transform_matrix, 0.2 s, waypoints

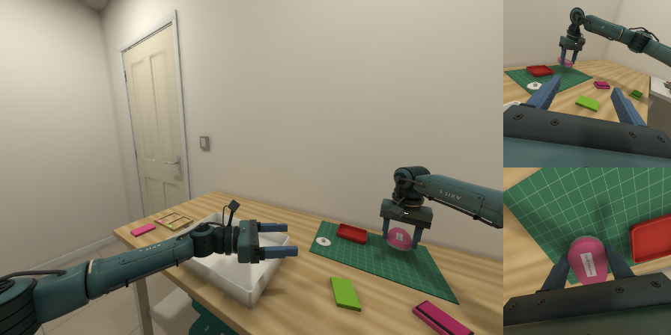R 534 -538 63, 7 -8 -99, 76 65 0, 59. L 483 -149 135, -10 -99 1, -99 10 1, 85. Base. Camera 122 -12 390, 97 -13 -19, -13 -99 0
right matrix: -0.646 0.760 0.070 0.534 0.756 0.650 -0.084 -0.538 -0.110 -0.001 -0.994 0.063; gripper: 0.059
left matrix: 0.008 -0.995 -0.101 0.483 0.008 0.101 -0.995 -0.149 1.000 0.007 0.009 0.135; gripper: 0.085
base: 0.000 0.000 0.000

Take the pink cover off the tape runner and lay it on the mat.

right matrix: -0.434 0.900 0.048 0.517 0.894 0.437 -0.103 -0.435 -0.113 -0.002 -0.994 0.103; gripper: 0.049
left matrix: 0.008 -0.995 -0.101 0.484 0.008 0.101 -0.995 -0.148 1.000 0.007 0.009 0.136
